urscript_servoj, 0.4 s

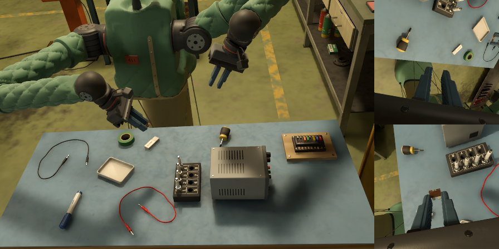R joints 96 30 -78 109 -69 68 -9, 652 119 179, -9 58 -81, 100 3 -10, 17. L joints 3 124 12 123 148 -66 34, 545 349 256, 5 -44 -90, 10 -89 44, 18. Torso joints 476. Camera 1481 424 928, -73 -15 -66, -10 99 -11
servoj([1.6793, 0.5180, -1.3529, 1.9082, -1.2013, 1.1954, -0.1633]) # right
rq_move(215) # right
servoj([0.0477, 2.1688, 0.2049, 2.1421, 2.5782, -1.1605, 0.5910]) # left
rq_move(214) # left
set_torso([0.476])

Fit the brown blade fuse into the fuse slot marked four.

servoj([1.5939, 0.4400, -1.2995, 1.9262, -1.2518, 1.0075, -0.2474]) # right
rq_move(255) # right
servoj([-0.2083, 2.1880, 0.3903, 2.1105, 2.6901, -0.9251, 0.5964]) # left
